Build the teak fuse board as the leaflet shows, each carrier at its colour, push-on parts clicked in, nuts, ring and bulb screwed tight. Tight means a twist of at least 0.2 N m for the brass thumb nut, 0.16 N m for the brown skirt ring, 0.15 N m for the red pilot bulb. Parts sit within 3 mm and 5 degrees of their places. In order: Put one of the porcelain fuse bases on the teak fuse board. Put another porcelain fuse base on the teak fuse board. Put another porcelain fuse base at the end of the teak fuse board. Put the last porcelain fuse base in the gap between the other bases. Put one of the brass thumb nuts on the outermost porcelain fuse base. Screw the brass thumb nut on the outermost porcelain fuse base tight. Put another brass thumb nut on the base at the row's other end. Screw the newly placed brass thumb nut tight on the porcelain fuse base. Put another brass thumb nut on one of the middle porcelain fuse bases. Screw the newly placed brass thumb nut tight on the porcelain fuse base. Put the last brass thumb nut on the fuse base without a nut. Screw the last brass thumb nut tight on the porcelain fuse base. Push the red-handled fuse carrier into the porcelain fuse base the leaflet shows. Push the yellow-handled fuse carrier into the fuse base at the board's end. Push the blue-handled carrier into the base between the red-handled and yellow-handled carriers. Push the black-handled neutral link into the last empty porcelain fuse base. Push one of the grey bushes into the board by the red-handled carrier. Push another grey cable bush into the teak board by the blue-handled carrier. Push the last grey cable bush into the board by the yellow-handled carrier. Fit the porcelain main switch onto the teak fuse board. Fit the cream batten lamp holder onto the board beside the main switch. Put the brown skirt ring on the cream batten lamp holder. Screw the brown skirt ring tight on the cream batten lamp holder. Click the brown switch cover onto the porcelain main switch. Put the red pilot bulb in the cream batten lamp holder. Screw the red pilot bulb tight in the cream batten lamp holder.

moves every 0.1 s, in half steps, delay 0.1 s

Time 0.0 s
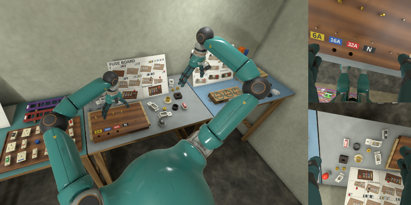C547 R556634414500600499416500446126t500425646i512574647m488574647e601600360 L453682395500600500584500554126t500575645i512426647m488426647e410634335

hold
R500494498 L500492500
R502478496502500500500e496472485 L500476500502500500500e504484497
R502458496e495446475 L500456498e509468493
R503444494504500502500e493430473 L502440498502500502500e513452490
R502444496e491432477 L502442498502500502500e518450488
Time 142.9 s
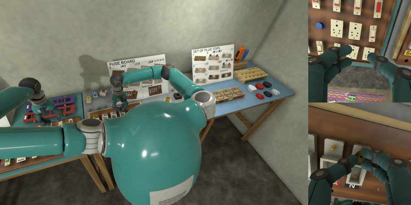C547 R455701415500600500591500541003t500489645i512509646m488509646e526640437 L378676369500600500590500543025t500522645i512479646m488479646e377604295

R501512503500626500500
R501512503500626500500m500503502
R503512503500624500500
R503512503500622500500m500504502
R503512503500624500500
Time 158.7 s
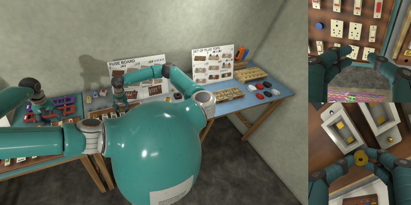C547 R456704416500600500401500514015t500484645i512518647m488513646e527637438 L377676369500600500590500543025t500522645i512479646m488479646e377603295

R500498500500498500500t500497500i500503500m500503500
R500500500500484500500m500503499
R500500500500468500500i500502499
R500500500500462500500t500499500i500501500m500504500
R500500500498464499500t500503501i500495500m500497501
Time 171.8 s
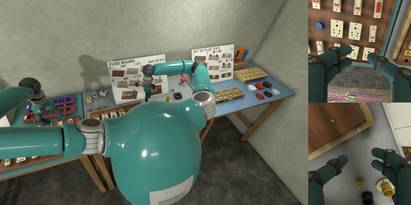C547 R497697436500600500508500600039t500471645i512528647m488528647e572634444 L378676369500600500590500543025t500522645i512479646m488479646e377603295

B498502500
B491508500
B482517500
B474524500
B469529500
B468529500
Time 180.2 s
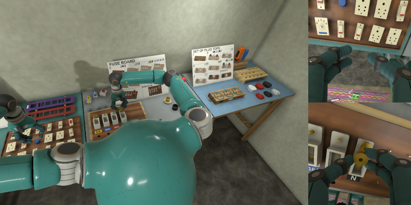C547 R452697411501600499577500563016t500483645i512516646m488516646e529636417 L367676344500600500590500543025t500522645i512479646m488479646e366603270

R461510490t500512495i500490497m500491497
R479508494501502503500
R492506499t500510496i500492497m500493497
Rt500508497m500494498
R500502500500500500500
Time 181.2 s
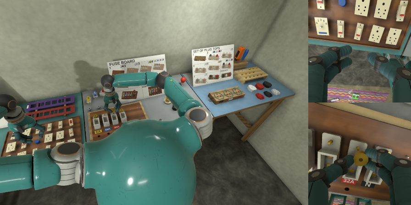C547 R444699409500600500579500562016t500483645i512517647m488516646e519637414 L367676344500600500590500543025t500522645i512479646m488479646e366603270

R491504501
R489504502
R493506502
R497508501
R500508500
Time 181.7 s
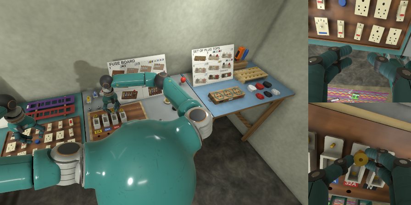C547 R442700410500600500579500562016t500483645i512517647m488516646e517638413 L367676344500600500590500543025t500522645i512479646m488479646e366603270

R500508500
R500510500
R500510500
R500510500
R500510500
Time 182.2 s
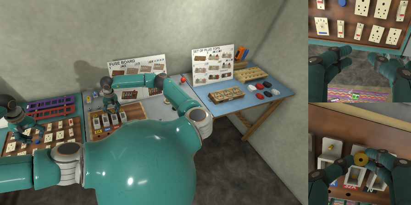C547 R442703410500600500579500562016t500483645i512517647m488516646e517639413 L367676344500600500590500543025t500522645i512479646m488479646e366603270

R500510500
R500508500
R501508498t500509497i500491497
R500500500t500511496i500490496m500492497
hold
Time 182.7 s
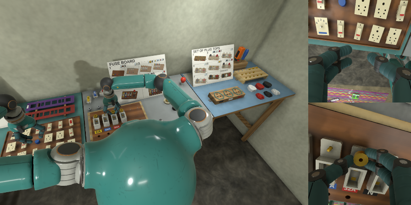C547 R442704410500600500579500562015t500483645i512517646m488515646e517640413 L367676344500600500590500543025t500522645i512479646m488479646e366603270

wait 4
R501498498t500507498i500494499m500496499
Rt500501500i500499500m500499500
Rt500499500i500501500m500501500
R500496500t500498500i500502500m500502500
R500488500t500497499i500503499m500504499
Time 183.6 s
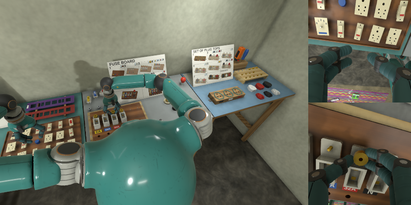C547 R442703410500600500579500562018t500482646i512518647m488516647e517640413 L367676344500600500590500543025t500522645i512479646m488479646e366603270

R500480500t500505499i500496499m500497499
R498482499t500515494i500488496m500488496
R496486499500492500500t500525489i500480493m500480493
R499492497498454499500t500499501i500500501m500500501
R501496496498412499500t500495505i500502503m500502503
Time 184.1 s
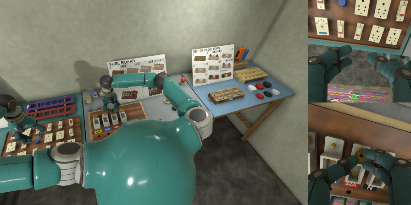C547 R442700410500600500577500563000t500494640i512509643m488508643e517638413 L367676344500600500590500543025t500522645i512479646m488479646e366603270

R503500499501392498500t500497503i500502502m500502502
R504500500501388498500t500515493i500488495m500488495
R504500500500386500500t500501500i500498500m500499500
R504500500498386499500t500506497i500494498m500494498
R504500501498388499500t500493504i500505503m500505503
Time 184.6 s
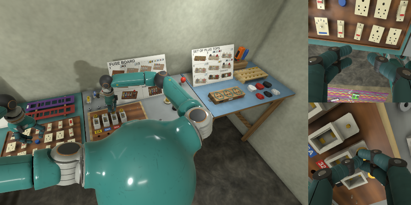C547 R443699409500600500495500600000t500497641i512506644m488505644e517636413 L367676344500600500590500543025t500522645i512479646m488479646e366603270

R503500503500388500500t500493503i500504502
R503500503500388500500
R503502503501394498500
R501502503501432498500t500499501
R500500500500474500500
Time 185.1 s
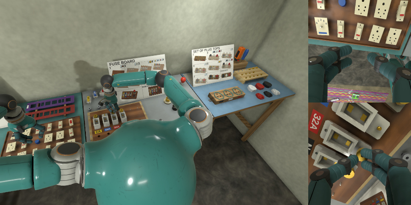C547 R443699410500600500413500549003t500489645i512510646m488510646e518635414 L367676344500600500590500543025t500522645i512479646m488479646e366603270

hold
hold
R499508502
R499516502498510499500
R500514500497552501500
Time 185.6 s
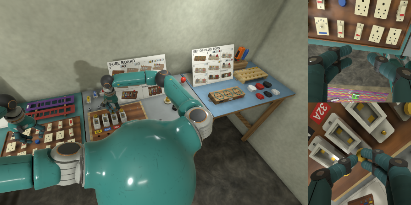C547 R443700410500600500408500539003t500489646i512509646m488509646e518635414 L367676344500600500590500543025t500522645i512479646m488479646e366603270

R501512496500596500500
R500512496500618500500
R500512496500622500500i500502502
R499510497498622499500i500503502
R499510497498624499500m500502502e497518497
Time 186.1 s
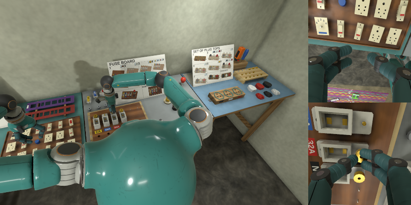C547 R443700409499600501463499593002t500489646i512508645m488509645e518636413 L367676344500600500590500543025t500522645i512479646m488479646e366604270

R498512499500624500500i500504502
R498512499500624500500
R497512501499624502500i500505502m500502502
R497512501499622502500
R499512502500622500500i500505503
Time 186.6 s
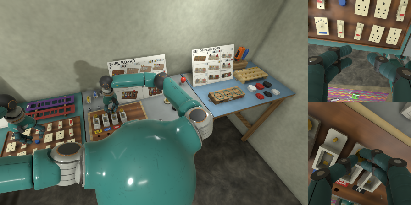C547 R442700410500600501568500573002t500489646i512508646m488509646e517638413 L367676344500600500590500543025t500522645i512479646m488479646e366604270

R499512502500624500500i500505503m500502503
R501512503499624502500i500506503m500503503
R503514503499624502500
R503514503500624500500i500506502
R503514503500624500500m500504502
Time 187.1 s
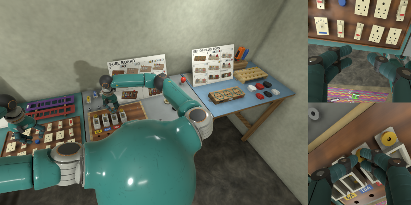C547 R441700411500600500592500461002t500489646i512508647m488509647e516640412 L367676344500600500590500543025t500522645i512479646m488479646e366604270

R505514504500624500500i500507502e504524500
R506514502500624500500
R506514500500624500500i500507502m500504502
R506514500502624501500m500505502
R506514500502624501500i500508502
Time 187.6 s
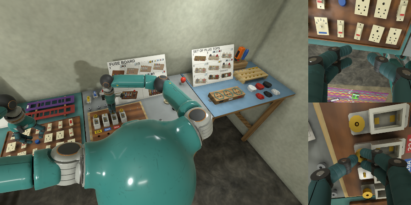C547 R442700411500600500516500401002t500489646i512509646m488509646e517643412 L367676344500600500590500543025t500522645i512479646m488479646e366604270

R507514498500616500500
R504514500498574499500i500508503m500505503
R503514499499528497500
Rm500506503
R503514499501502498500
